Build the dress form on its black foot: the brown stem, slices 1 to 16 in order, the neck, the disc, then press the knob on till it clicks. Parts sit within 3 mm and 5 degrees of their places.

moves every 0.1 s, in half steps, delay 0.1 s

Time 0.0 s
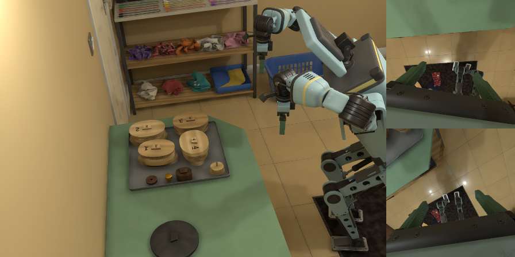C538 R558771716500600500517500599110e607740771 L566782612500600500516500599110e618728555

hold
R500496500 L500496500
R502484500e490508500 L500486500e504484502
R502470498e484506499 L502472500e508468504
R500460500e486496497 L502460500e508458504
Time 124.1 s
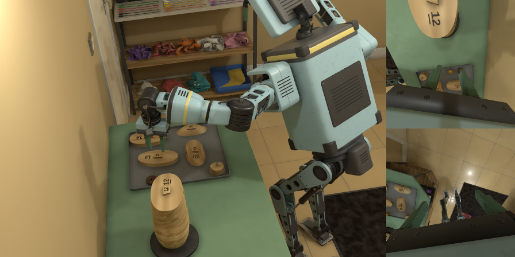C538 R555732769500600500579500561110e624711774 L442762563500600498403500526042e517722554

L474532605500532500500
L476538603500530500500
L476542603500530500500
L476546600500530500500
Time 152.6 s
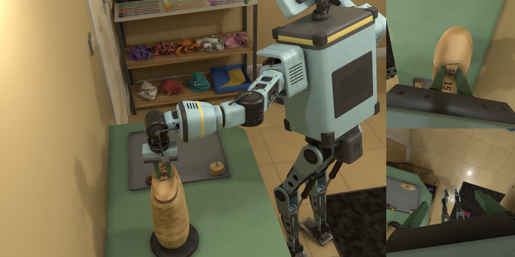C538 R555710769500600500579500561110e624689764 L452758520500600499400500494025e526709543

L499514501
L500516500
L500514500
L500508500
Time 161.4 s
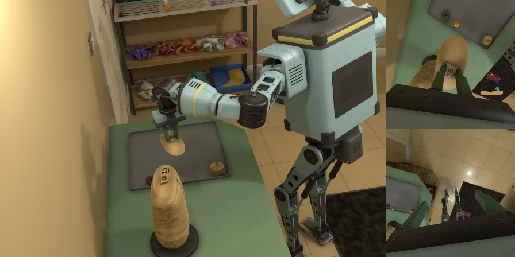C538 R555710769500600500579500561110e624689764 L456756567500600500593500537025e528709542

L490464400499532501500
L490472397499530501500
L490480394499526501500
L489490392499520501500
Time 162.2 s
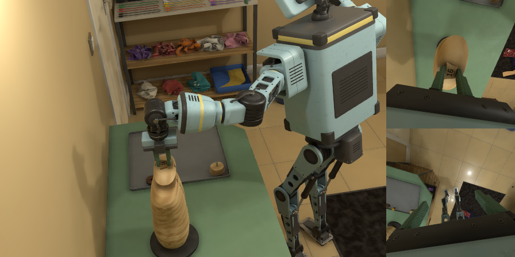C538 R555710769500600500579500561110e624689764 L453751524501600501600499506025e526708542

L497514483499502501500
hold
hold
hold
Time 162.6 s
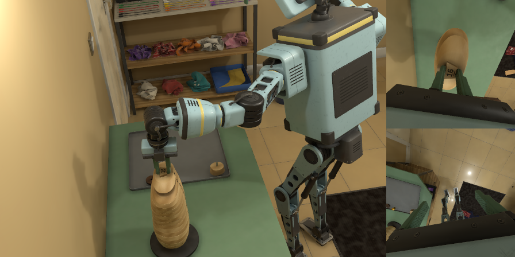C538 R555710769500600500579500561110e624689764 L452753520500600500600500505025e525709543

L499504501500498500500
L497510500
L499512501
L499514501
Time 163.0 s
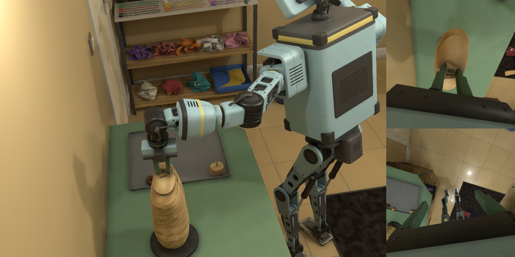C538 R555710769500600500579500561110e624689764 L452755520500600500600500506025e525710543

L500514500
L501514499
L501508499
hold
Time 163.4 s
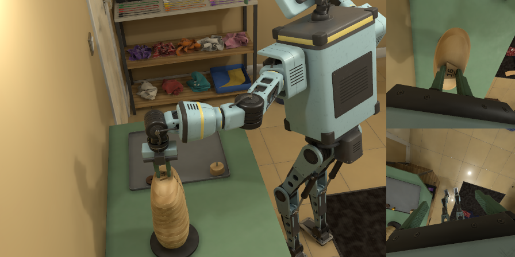C538 R555710769500600500579500561110e624689764 L452758520500600500600500506025e525711542

hold
hold
L499500501497500500540
L500500500497500500540
L500502500500500500540
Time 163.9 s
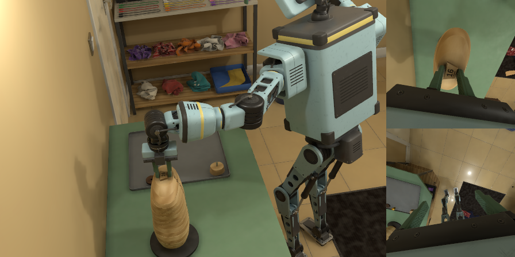C538 R555710769500600500579500561110e624689764 L452758520500600499600500506037e525711542

L500502500500500500527
L500500500500500500500
hold
L501484504
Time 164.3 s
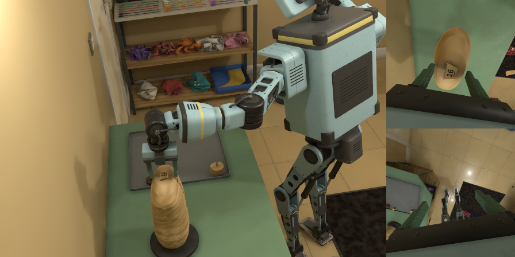C538 R555710769500600500579500561110e624689764 L452758520500600499600500506072e526711542

L503460511
L513444530500494500500
L525442559500486500500
L535448581500476500500e544472487
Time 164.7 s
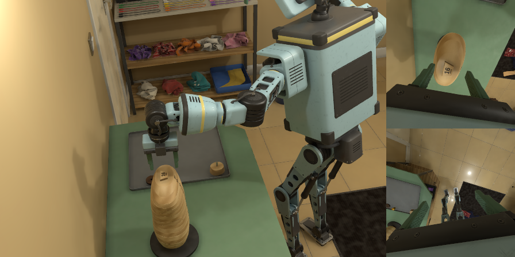C538 R555710769500600500579500561110e624689764 L454749525500600499600500509072e527708542

L538456589500464500500e545464492
L541470595503456500500e541470493
L544488598503452500500
L544508595501452499500
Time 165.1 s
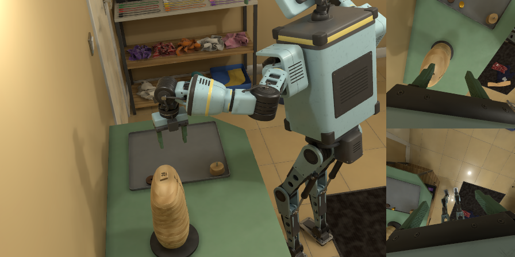C538 R555710769500600500579500561110e624689764 L462741544499600499594501535072e536702540

L544528595501450499500
L541546589501450499500e518508493
L539562582501450499500e511522492
L535572575503450500500e507520493
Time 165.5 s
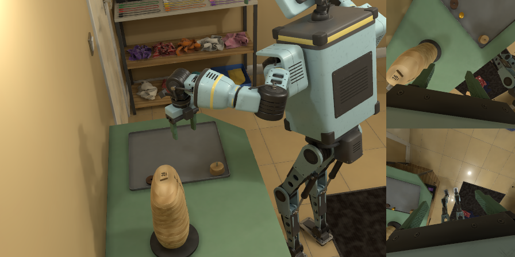C538 R555710769500600500579500561110e624689764 L470748563500600498575501566072e542701539

L532576569503450500500e503512497
L532580564501450499500e497508500
L532584564501450499500e487510501
L530584561501452501500e482504504
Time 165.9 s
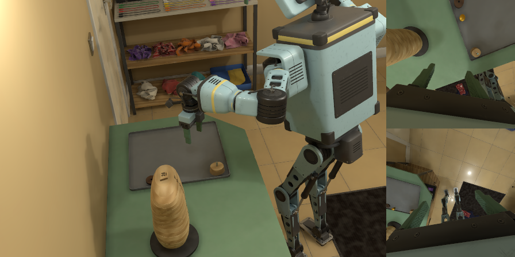C538 R555710769500600500579500561110e624689764 L477765578500600498545501589072e543704538

L530584558501452501500e473494507
L530586555501452499500e463498511
L530586555501450499500e456512510
L530588555500450500500e449520514
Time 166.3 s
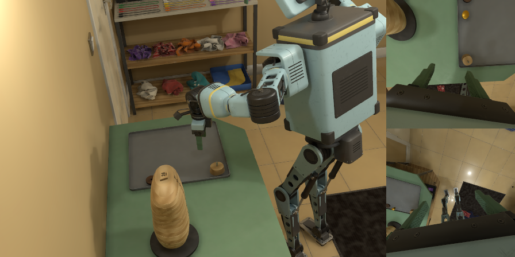C538 R555710769500600500579500561110e624689764 L483783590501600499511501599072e537704539

L527584555501452501500e443524517
L530588555500452500500e436530521
L528586554500452500500e433534527
L530588552500458500500e428538538
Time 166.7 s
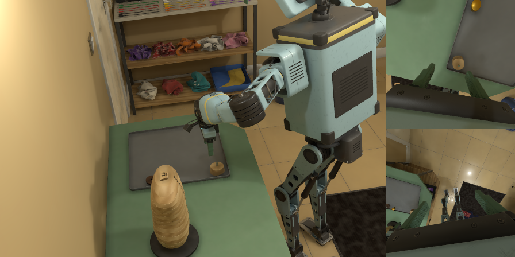C538 R555710769500600500579500561110e624689764 L490803602501600499476501597072e524710543

L528590551501468501500e425536544
L524584544501480501500e429536548
L520572534
L513552521500496500500
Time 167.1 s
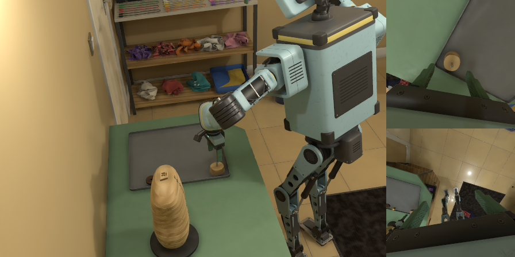C538 R555710769500600500579500561110e624689764 L495821612500600499457501590072e508717552

L506524508
hold
hold
hold
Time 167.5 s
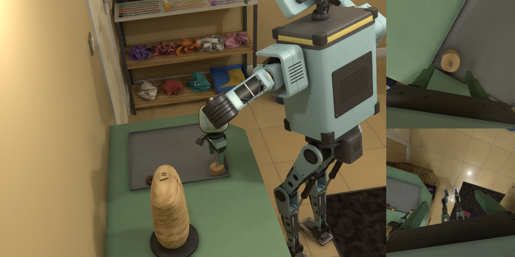C538 R555710769500600500579500561110e624689764 L496826614500600499456501590072e502720557

L500518500
L499538499
L500548497
L499548499
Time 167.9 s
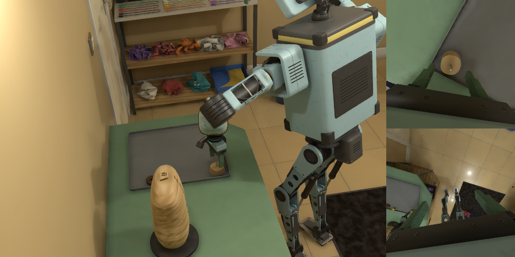C538 R555710769500600500579500561110e624689764 L496831614500600499456501590072e500721559

L500544500500498503500
L500536500
L500520500500500500500
L501506499
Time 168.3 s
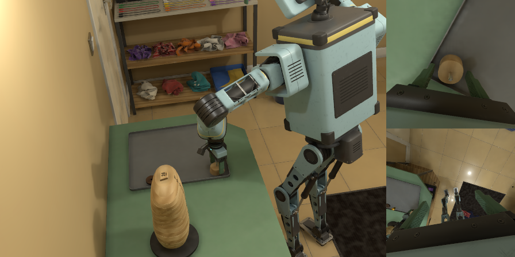C538 R555710769500600500579500561110e624689764 L496840614499600499455500589072e494725566

hold
hold
L500500500500500500460
L500500500500500500460
L500500500500500500460
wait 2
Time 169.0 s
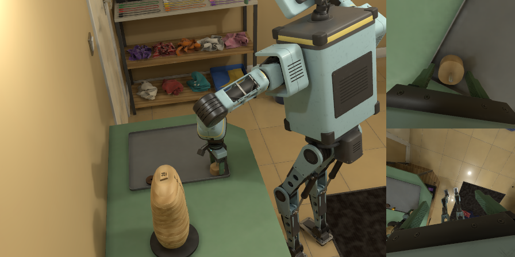C538 R555710769500600500579500561110e624689764 L496840614499600499456500590072e494725566

L500500500500500500460
L500500500500500500490
L500500500500500500490
L500500500500500500490
L500498500
L500492500
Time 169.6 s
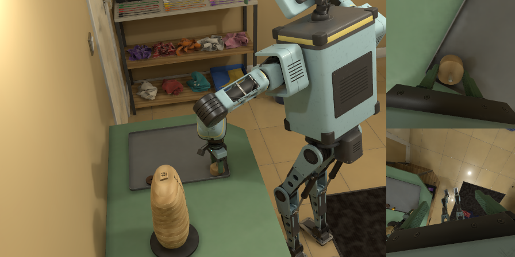C538 R555710769500600500579500561110e624689764 L496840614499600499456500590054e494725566

Re500502500 L497476497e510484487
L494458492500502500500e523474472
L486434475500508500500
L477416463500516500500
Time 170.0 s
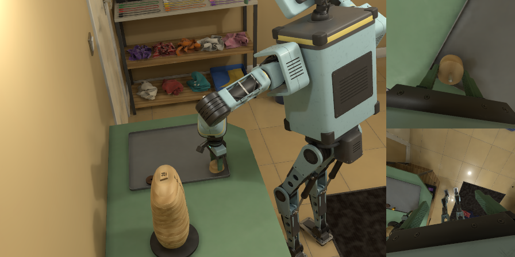C538 R555710769500600499579500561110e624689764 L495834612499600499457501590054e497722563

L473410450500528500500
L472414443500540500500
L468414442500548500500e576444455
L468414442499550499500e574448463
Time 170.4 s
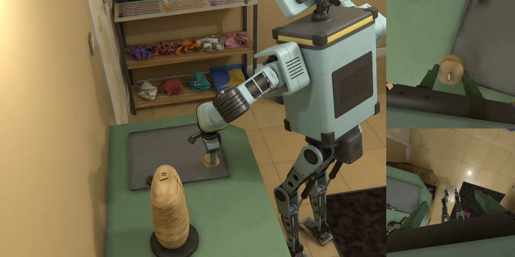C538 R555710769500600500579500561110e624689764 L489815601499600499479500598054e511710551

L468416442500550500500e568452472
L469418441500550500500e564456479
L468416439500550500500e562462483
L469416438499550499500e555470487
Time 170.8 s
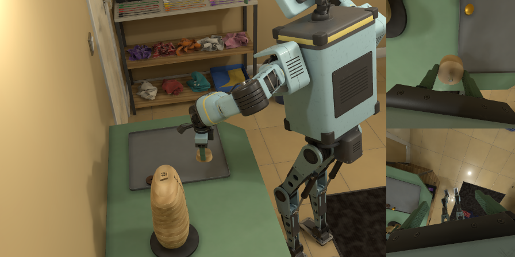C538 R555710769500600500579500561110e624689764 L483796589499600500516501599054e527699544

L468416439499550499500e551478489
L468416439500552500500e545484492
L469418441500550500500e537490494
L470414439500550500500e531492494
